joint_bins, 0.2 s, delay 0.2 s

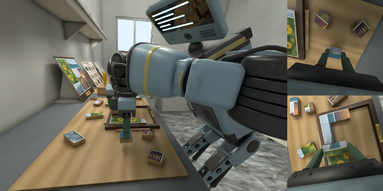R joints 131 -11 -102 64 -83 106 -17, 509 35 76, 0 -43 -90, -100 1 0, 78. L joints 123 55 -86 112 92 -94 -123, 482 267 72, 0 0 -100, 0 100 0, 38. Torso joints 339. Base. Camera 488 651 291, -15 -96 -25, -99 14 4

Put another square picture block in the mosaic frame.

128 127 128 128 128 128 128 119 128 128 128 128 128 128 128 71 128 128 128 128
